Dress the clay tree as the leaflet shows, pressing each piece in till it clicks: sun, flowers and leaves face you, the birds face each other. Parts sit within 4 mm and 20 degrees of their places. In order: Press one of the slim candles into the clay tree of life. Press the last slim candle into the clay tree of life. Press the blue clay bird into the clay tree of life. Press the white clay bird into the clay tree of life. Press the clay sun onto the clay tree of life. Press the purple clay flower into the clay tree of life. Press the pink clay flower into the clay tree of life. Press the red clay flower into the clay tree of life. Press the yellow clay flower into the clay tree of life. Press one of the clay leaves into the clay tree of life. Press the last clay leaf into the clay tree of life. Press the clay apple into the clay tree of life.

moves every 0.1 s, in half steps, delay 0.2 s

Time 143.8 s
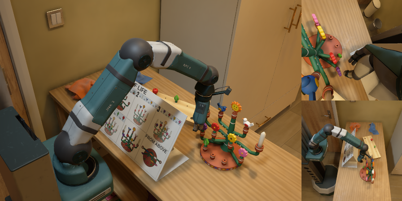C537 R552715502510585552471553420031t515524624i521569625m504570625e486613455

R489466545512444488500
R490468543510444487500
R490470543510444487500
R490472543508444486500
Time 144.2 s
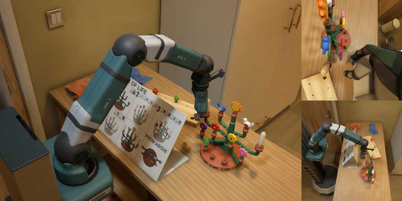C537 R549707512492580560510560421031t515524624i521569625m504570625e481610455

R489476545507444485500
R491478546508442484500
R491478546506444483500
R490478548504444482500
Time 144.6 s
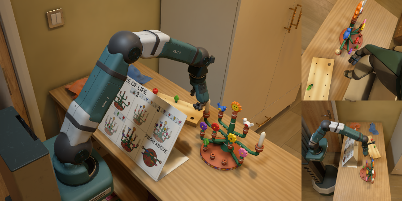C537 R546701521475578557547561436031t515524624i521569625m504570625e479609456

R490480548504444482500
R490484548503444480500
R489484549504446479500
R488484551502446478500
